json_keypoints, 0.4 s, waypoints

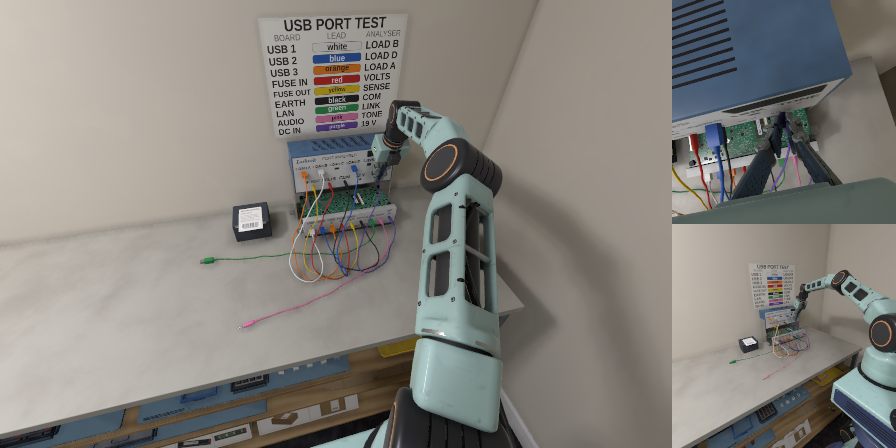R 787 -228 1019, 41 1 -91, 1 -100 -1, 9. Base. Camera 2 115 1555, 72 -18 -67, -24 -97 0
{"arm": {"points": [737.0, -228.7, 1128.0, 786.5, -213.3, 1018.8, 786.7, -242.2, 1018.7]}, "base": [0.0, 0.0, 0.000]}

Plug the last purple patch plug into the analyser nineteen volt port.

{"arm": {"points": [736.9, -228.7, 1128.4, 785.5, -205.6, 1018.9, 785.8, -249.5, 1018.6]}, "base": [-0.2, 0.0, 0.000]}
